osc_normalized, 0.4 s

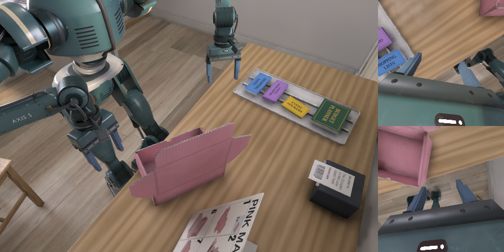R 386 -259 159, 21 1 -98, 2 -100 0, 70. L 440 236 142, 19 -16 -97, -67 -75 -1, 90. Base. Camera 804 -457 744, -40 53 -75, 80 60 0

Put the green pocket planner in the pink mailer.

[0.000, -0.001, 0.002, 0.000, 0.000, 0.000, -0.27, 0.000, 0.000, 0.000, 0.000, 0.000, 0.000, -0.63, -0.016, 0.335, -0.297]
